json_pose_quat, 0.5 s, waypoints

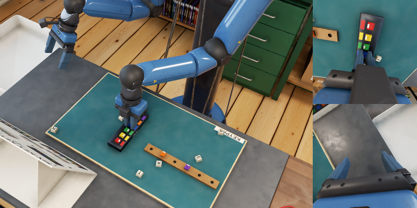R 434 -406 96, 43 -18 -89, -34 -94 3, 94. L 502 -23 45, 1 0 -100, -1 -100 0, 14. Base. Camera 1120 386 1015, -58 -30 -76, -52 85 6
{"right": {"position": [0.434, -0.406, 0.096], "rotation": [0.054, 0.957, -0.165, 0.233], "gripper": 0.094}, "left": {"position": [0.502, -0.023, 0.045], "rotation": [0.001, 1.000, -0.006, 0.003], "gripper": 0.014}, "base": [0.000, 0.000, 0.000]}

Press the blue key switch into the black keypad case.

{"left": {"position": [0.502, -0.023, 0.044], "gripper": 0.032}}
